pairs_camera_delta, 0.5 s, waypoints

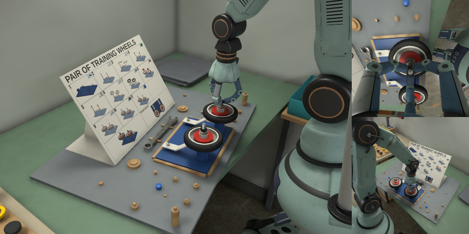R 148 -45 1023, -1 85 53, 52 46 -72, 13, tips 0 -15 132, 13 7 132, -13 7 132. Base. Camera 644, 0 -85 -53

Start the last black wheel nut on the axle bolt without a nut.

position x=+0 y=+4 z=+3 rotation rx=+0.0 ry=+14.0 rz=+8.8 grip=-13 thumb thumb_x=+0 thumb_y=+3 thumb_z=-2 index index_x=-5 index_y=-4 index_z=-3 middle middle_x=+6 middle_y=-3 middle_z=-4 | base forward=+0 left=+0 turn_left=+0.0
